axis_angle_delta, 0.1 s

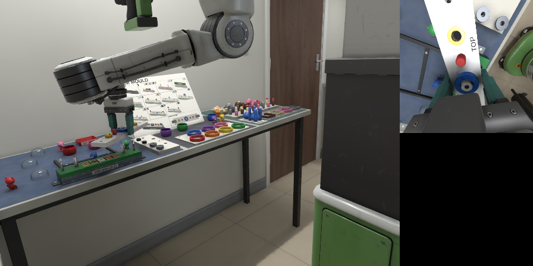R 717 194 913, 0 0 -100, -76 -64 0, 58. Base. Camera -286 469 1171, 82 -50 -27, -53 -85 -7

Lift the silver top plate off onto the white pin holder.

position: 1.1 -2.8 0.2; rotation: -0.02 -0.05 1.00 9.0; gripper: 4.8
base: 0.0 0.0 0.0
